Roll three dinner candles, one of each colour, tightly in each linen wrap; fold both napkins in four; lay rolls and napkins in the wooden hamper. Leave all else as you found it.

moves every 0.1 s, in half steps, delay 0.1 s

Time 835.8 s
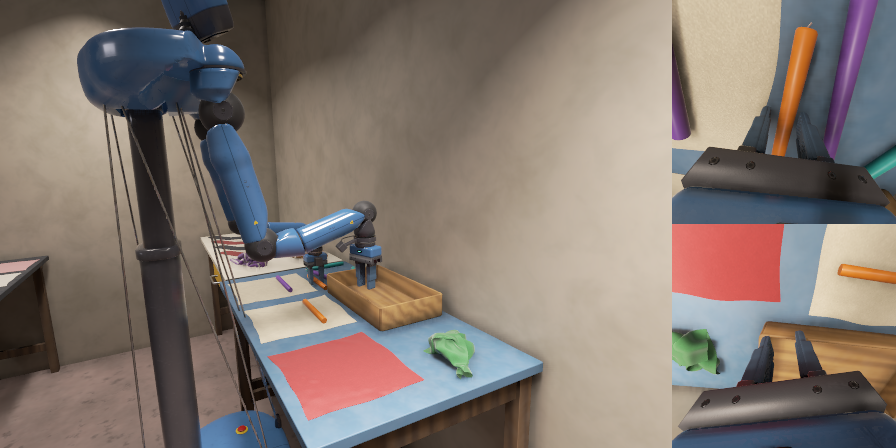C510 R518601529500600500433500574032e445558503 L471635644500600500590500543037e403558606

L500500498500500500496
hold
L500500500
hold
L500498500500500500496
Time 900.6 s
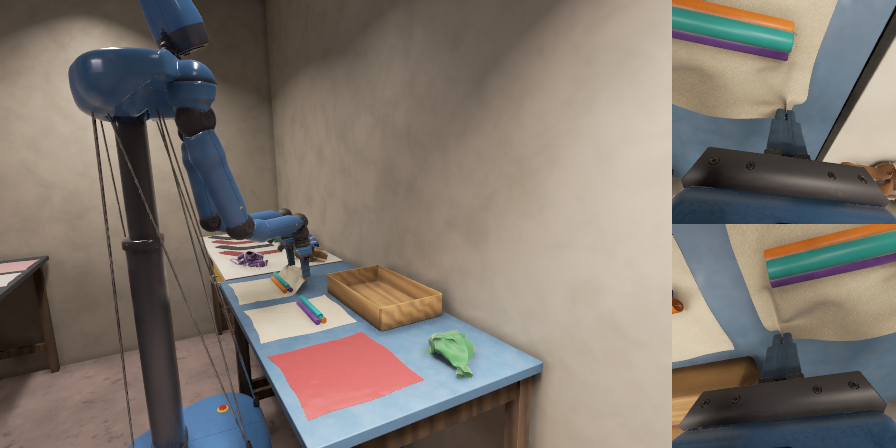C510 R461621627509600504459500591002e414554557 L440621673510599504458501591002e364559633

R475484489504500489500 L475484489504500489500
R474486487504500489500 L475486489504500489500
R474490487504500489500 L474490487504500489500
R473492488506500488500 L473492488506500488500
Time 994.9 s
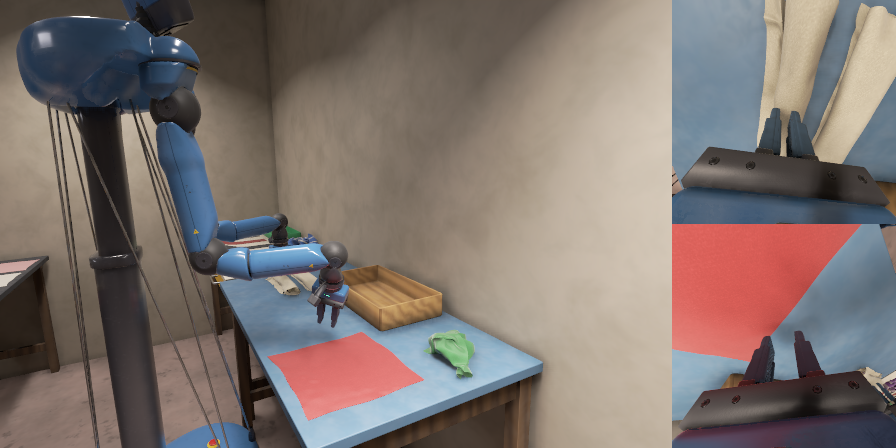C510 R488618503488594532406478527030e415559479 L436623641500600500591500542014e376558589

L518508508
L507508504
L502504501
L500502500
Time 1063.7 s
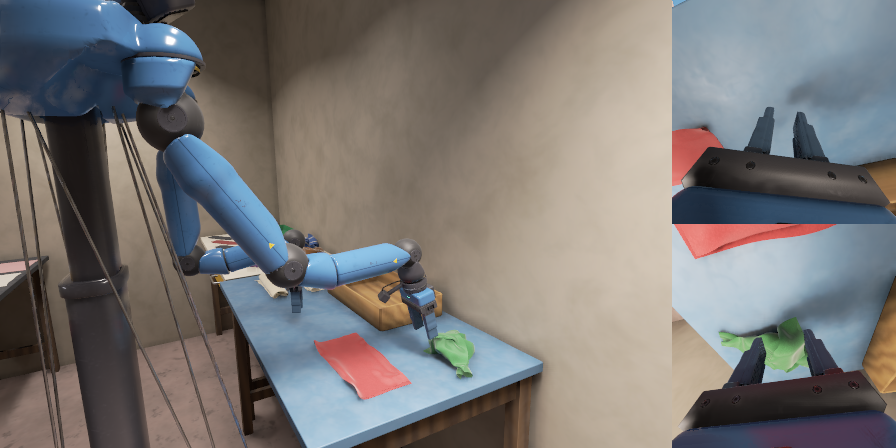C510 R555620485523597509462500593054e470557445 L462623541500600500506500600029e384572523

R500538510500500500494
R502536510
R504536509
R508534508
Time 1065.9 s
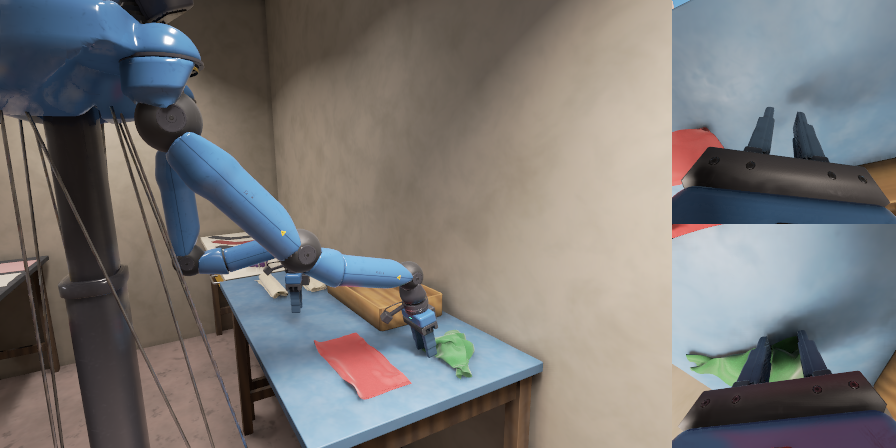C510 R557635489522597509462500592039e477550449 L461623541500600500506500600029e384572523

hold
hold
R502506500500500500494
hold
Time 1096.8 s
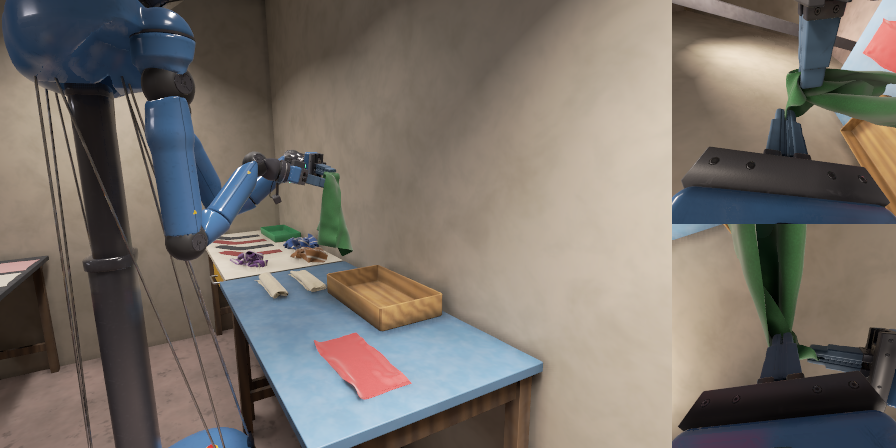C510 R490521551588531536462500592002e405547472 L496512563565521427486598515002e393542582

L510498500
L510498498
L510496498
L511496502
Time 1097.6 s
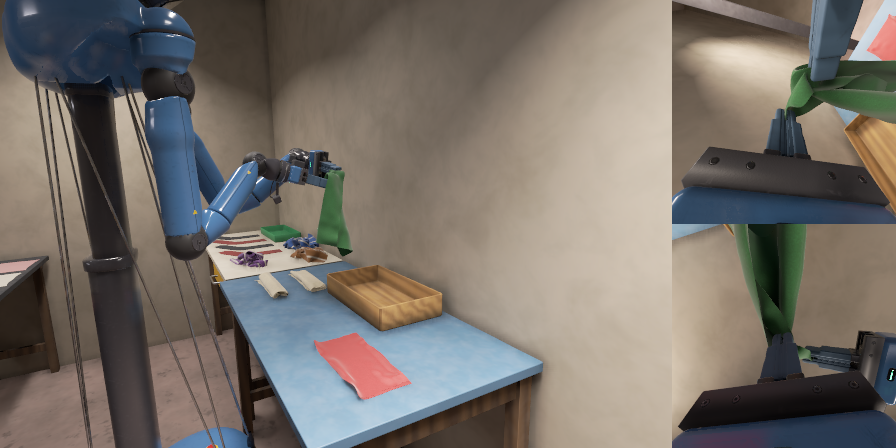C510 R490521551588531536462500592002e405547472 L500511563565521427486598515002e397540583

L508494506
L508494506
L508494506
L508494506
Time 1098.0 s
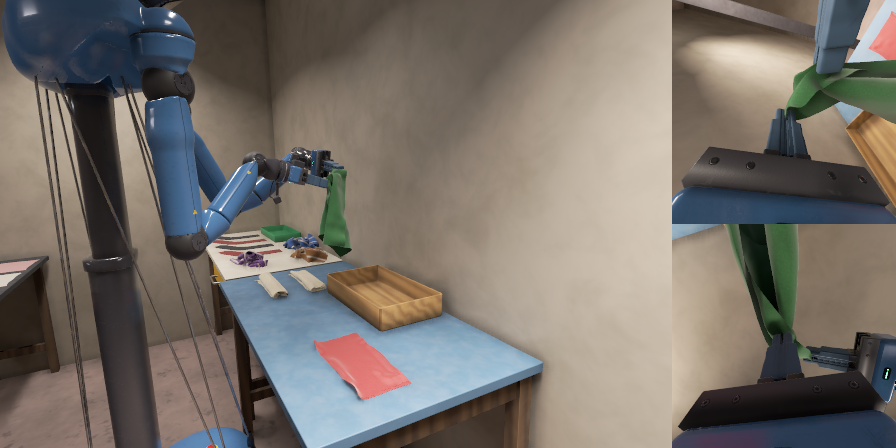C510 R490521551588531536462500592002e405547472 L502510564565521427486598515002e399539584

L508494506
L510492506
L510492506
L508494508
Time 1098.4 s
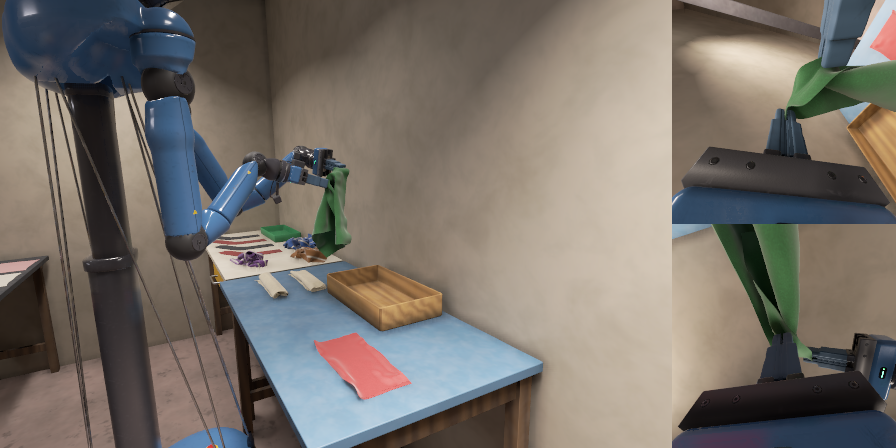C510 R490521551588531536462500592002e405547472 L504509565565521427486598516002e401538585

L509494510
L510492508
L510492506
L508492506
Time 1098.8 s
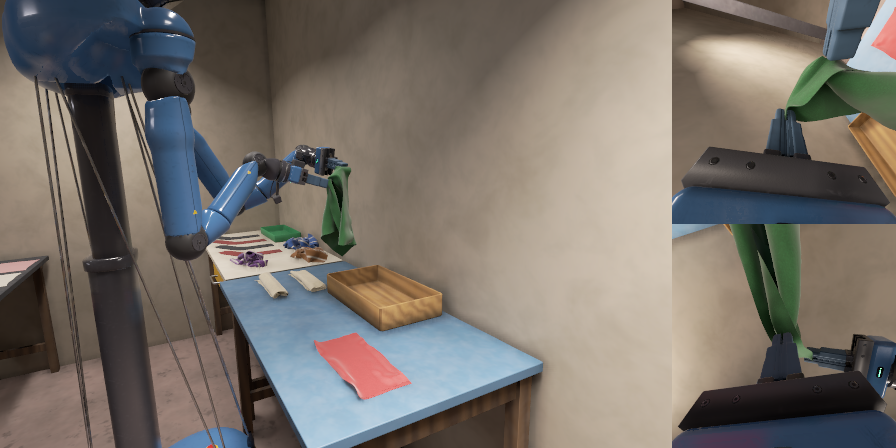C510 R490521551588531536462500592002e405547472 L506508566565521427486598516002e403537586

L503496505
hold
L500500500
hold
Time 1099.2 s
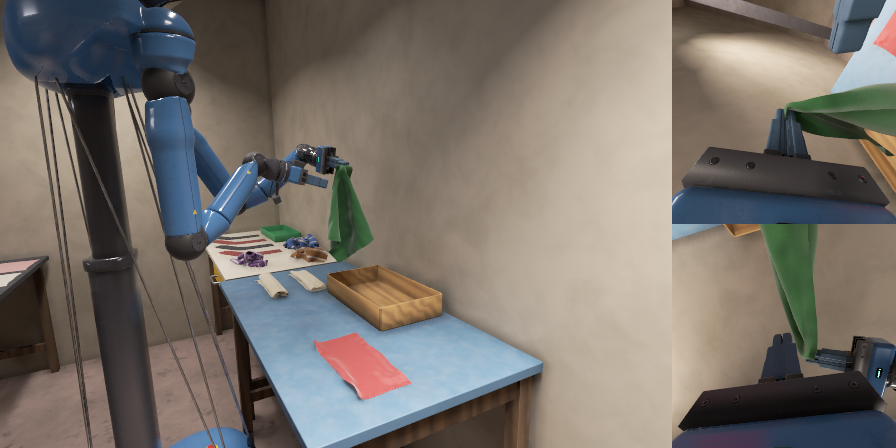C510 R490521551588531536462500593001e405547472 L507507567565521427486598515002e404536586

hold
hold
hold
hold
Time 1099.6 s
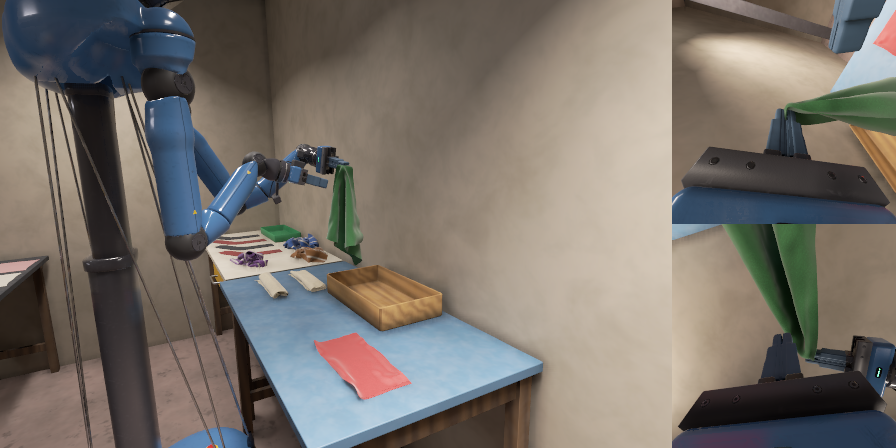C510 R490521551588531536462500593001e405547472 L507507567565521427486598515002e404536586

L498498500
hold
hold
hold
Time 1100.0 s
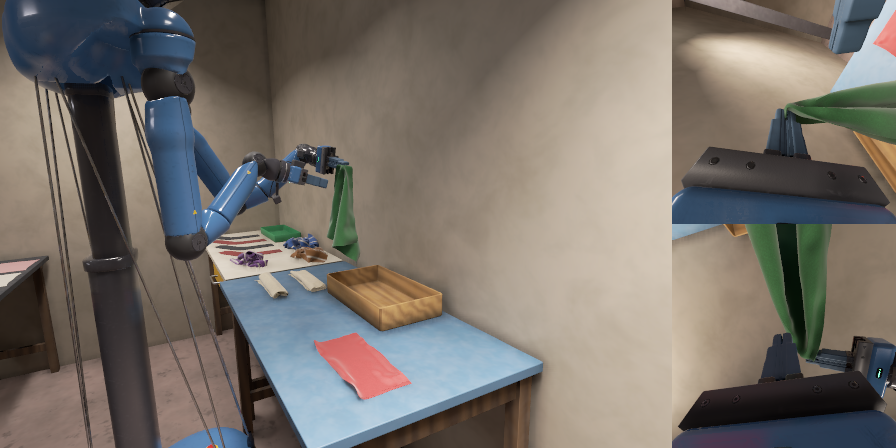C510 R490521551588531536462500593001e405547472 L507507567565521427486598515002e404536586

hold
hold
hold
hold
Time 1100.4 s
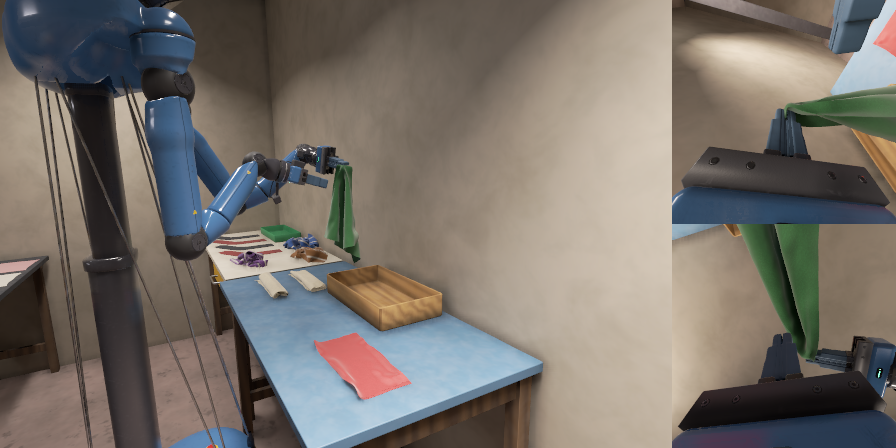C510 R490521551588531536462500593001e405547472 L507507567565521427486598515002e404536586

hold
hold
R497506497500498500500
R494516491500496500513
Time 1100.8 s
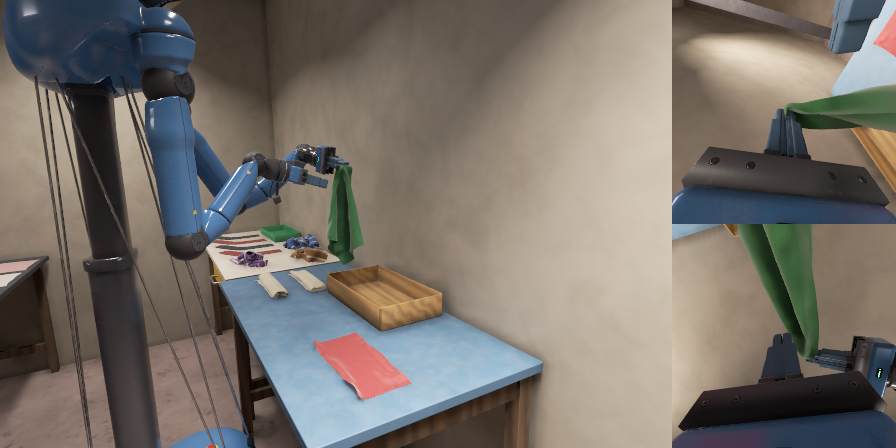C510 R490521551588531536462500592001e405547472 L507507567565521427486598515002e404536586

R490530482500492500500
R486542475500488500527
R484552469500484500500
R482558465500482500536
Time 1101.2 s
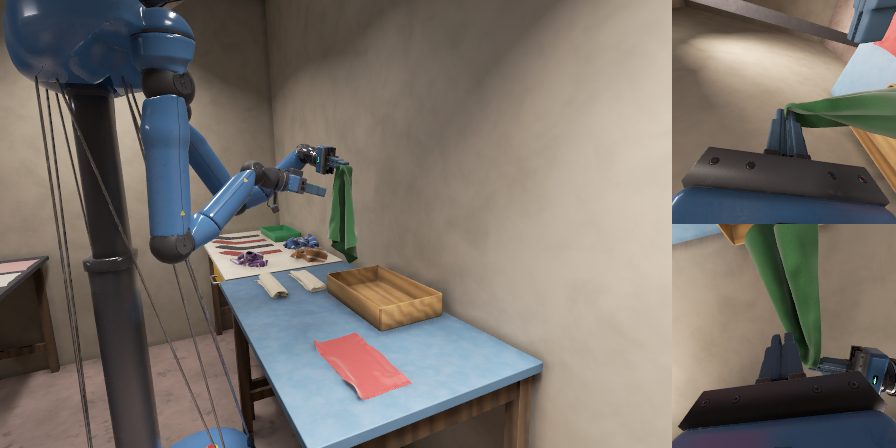C510 R488529547585531543455500589012e400546464 L507507567565521427486598515002e404536586

R482564467500482500500
R483566473500480500518 L500500500
R486568476500480500500
R489570480500482500511
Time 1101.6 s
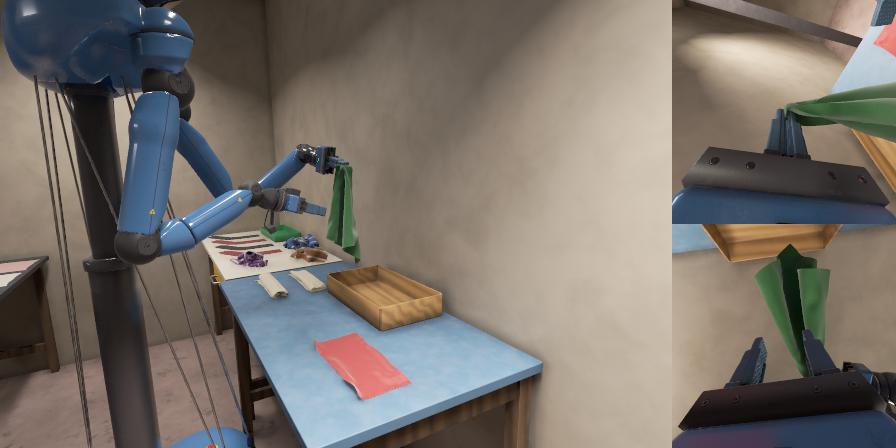C510 R484543540578531555442500582052e387543451 L507507567565521427486598515002e404536586

R492572483500484500500
R494574485500482500511
R495570487500482500500
R495564487500484500511
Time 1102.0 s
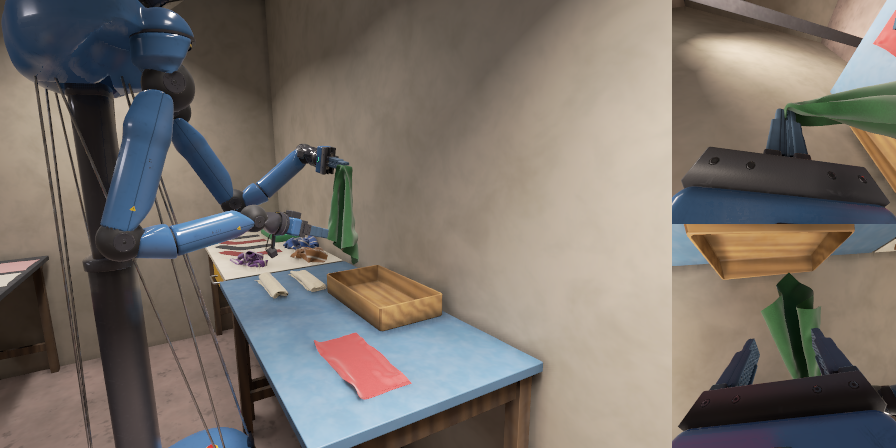C510 R482559536570531564432500573074e377540451 L507507567565521427486598515002e404536586

R493560489500486500500
R493556489500486500500
R496542493500488500500
R497526495
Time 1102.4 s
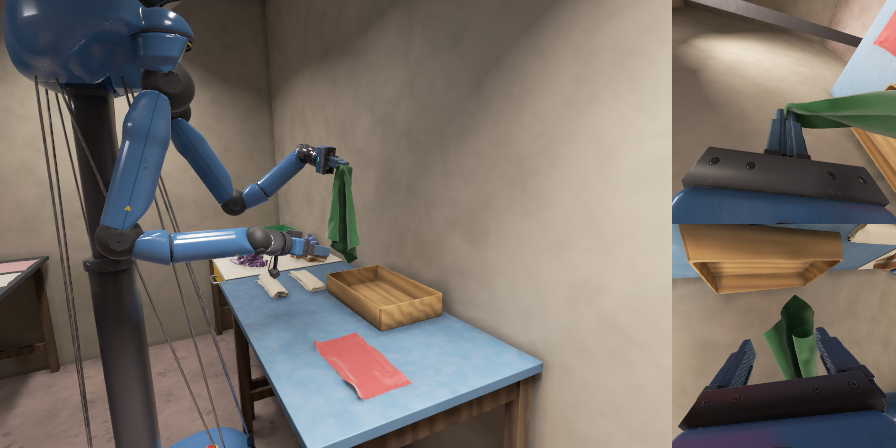C510 R481572533563531571425500566085e374540456 L507507567565521427486598515002e404536586

R497514497500496500500
hold
R500500500
hold
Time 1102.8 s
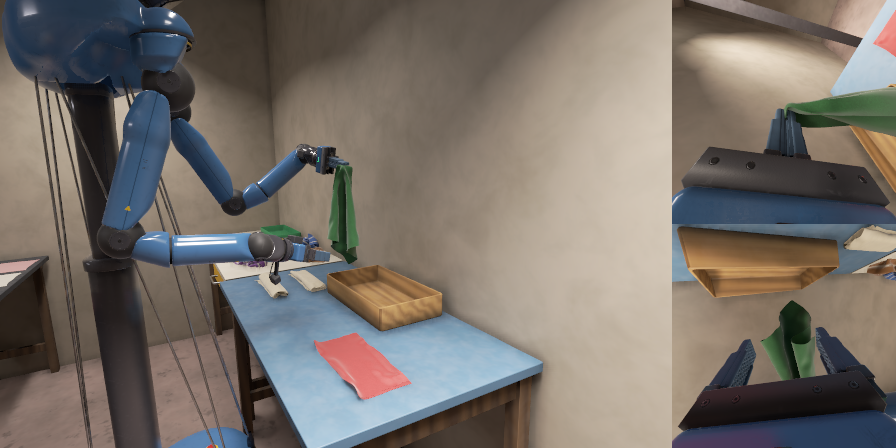C510 R481575533561531573423500564085e374540458 L507507567565521427486598515002e404536586

hold
hold
hold
R499500502
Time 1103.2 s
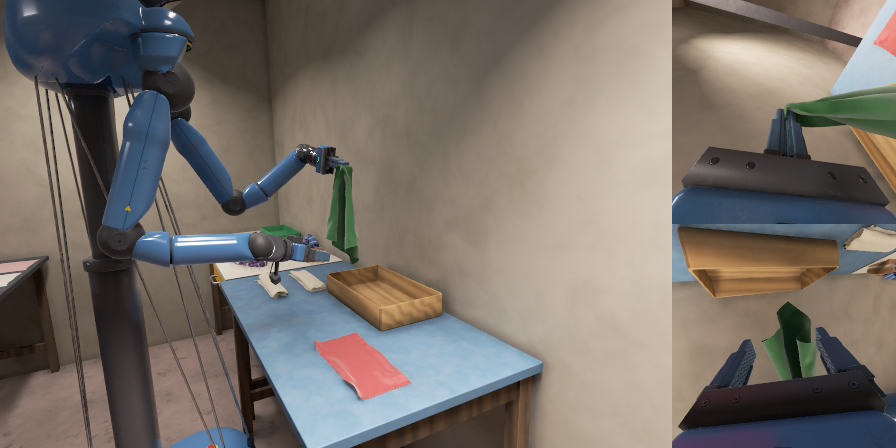C510 R481575533561531573423500564085e374540458 L507507567565521427486598515002e404536586

hold
hold
hold
hold
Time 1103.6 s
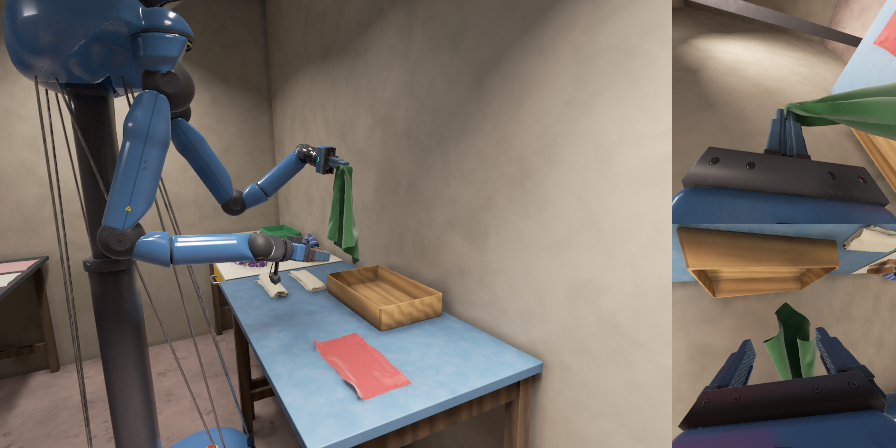C510 R481575533561531573423500564085e374540457 L507507567565521427486598515002e404536586

hold
hold
hold
hold
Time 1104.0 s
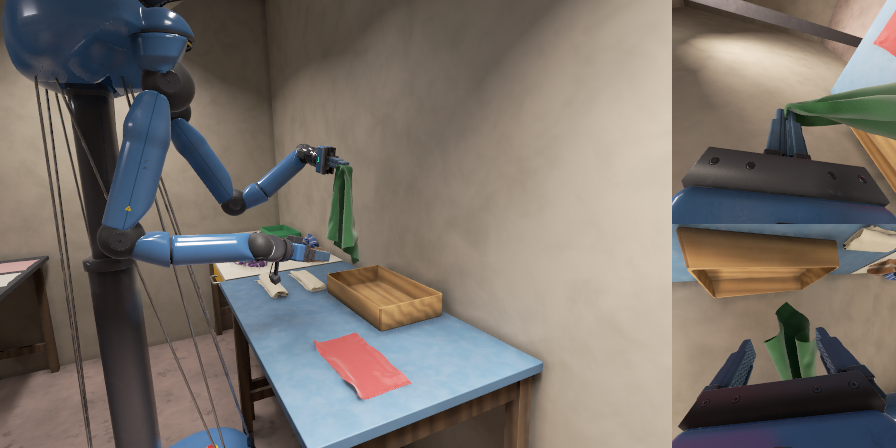C510 R481575533561531573423500564085e374540457 L507507567565521427486598515002e404536586

hold
hold
hold
hold
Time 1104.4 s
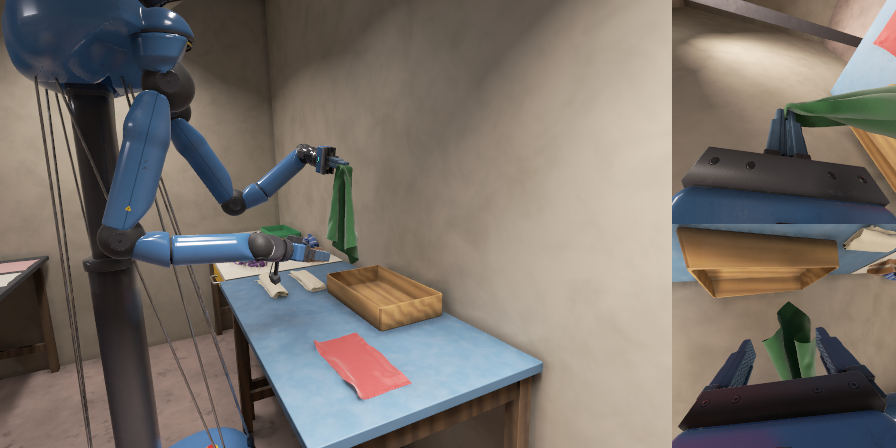C510 R481575533561531573423500564085e374540457 L507507567565521427486598515002e404536586

hold
hold
hold
hold
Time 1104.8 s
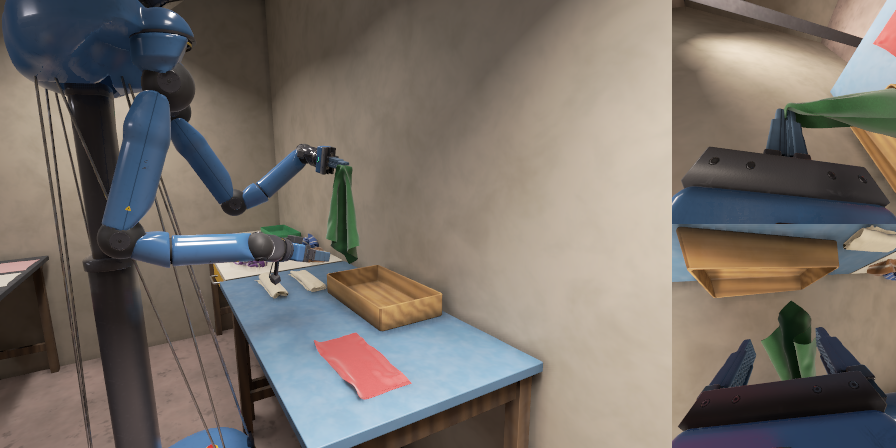C510 R481575533561531573423500564085e374540457 L507507567565521427486598515002e404536586

hold
hold
hold
hold
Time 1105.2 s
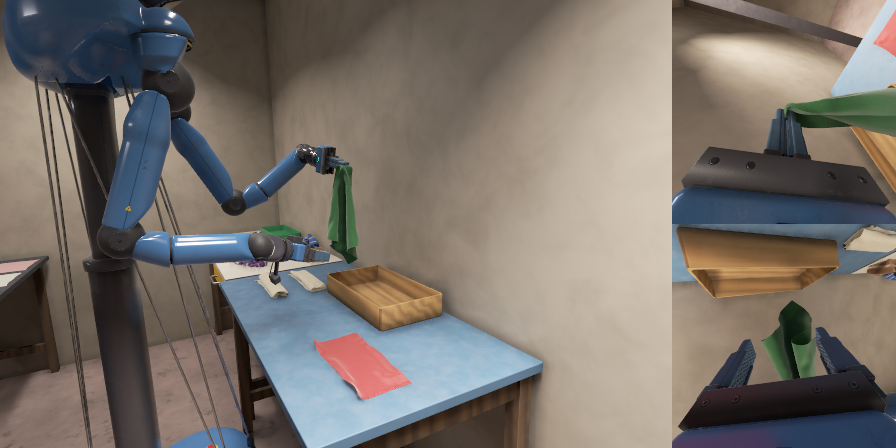C510 R481575533561531573423500564085e374540457 L507507567565521427486598515002e404536586

hold
hold
hold
hold
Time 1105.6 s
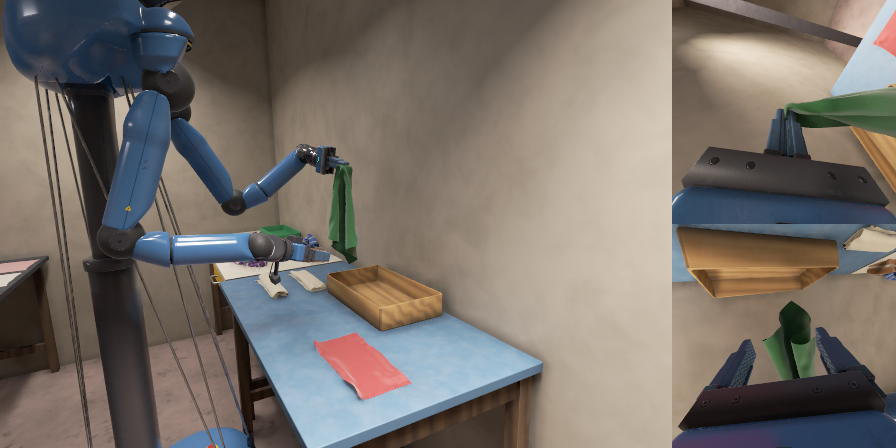C510 R481575533561531573423500564085e374540457 L507507567565521427486598515002e404536586

hold
hold
hold
hold
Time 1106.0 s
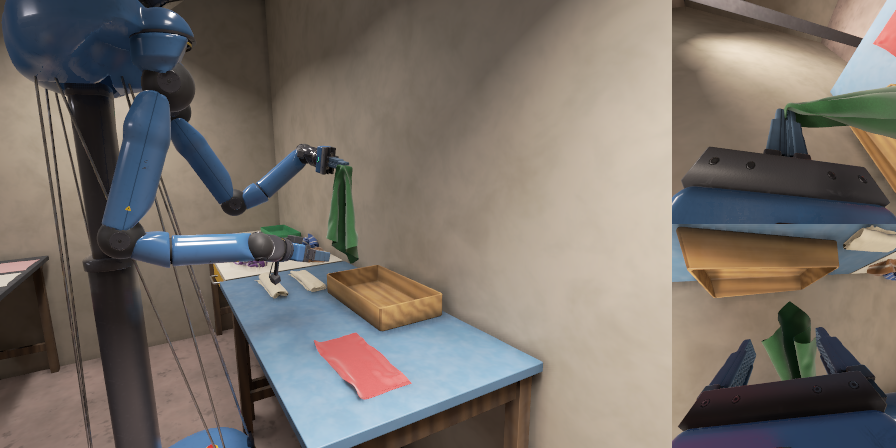C510 R481575533561531573423500564085e374540457 L507507567565521427486598515002e404536586

L500500500500498500500
R498498500 L499500502500496500500
R496498501 L497498503500492500500
R496500501 L497498503500488500500
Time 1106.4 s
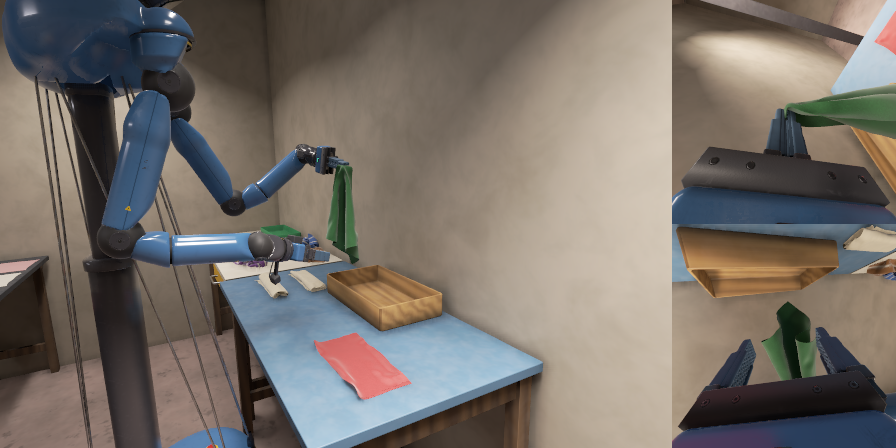C510 R481575533561531573423500564085e374540457 L507507568567521429486598515002e404537586

R495500503 L497500505500484500500
R493498504 L497500507500482500500
R493498504 L496502507500478500500
R493500506500500498500 L494500508500476500500
